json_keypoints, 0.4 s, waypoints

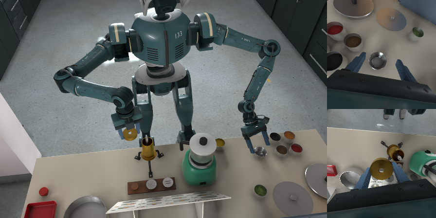R 474 -223 267, -1 0 -100, -22 98 1, 59. L 524 379 63, 67 21 -71, 30 -95 0, 86. Base. Camera 1149 -191 1107, -68 11 -73, 19 98 -2
{"right": {"points": [475.3, -223.3, 387.5, 483.0, -261.5, 267.2, 465.9, -184.2, 267.7]}, "left": {"points": [443.9, 353.7, 148.0, 540.1, 328.2, 62.7, 508.6, 429.1, 62.5]}, "base": [0.0, 0.0, 0.000]}

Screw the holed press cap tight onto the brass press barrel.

{"right": {"points": [490.9, -141.3, 374.9, 507.8, -170.9, 254.7, 473.0, -110.8, 255.1]}, "left": {"points": [443.9, 353.9, 147.9, 540.1, 328.5, 62.5, 508.6, 429.4, 62.3]}, "base": [-0.1, -0.1, 0.000]}
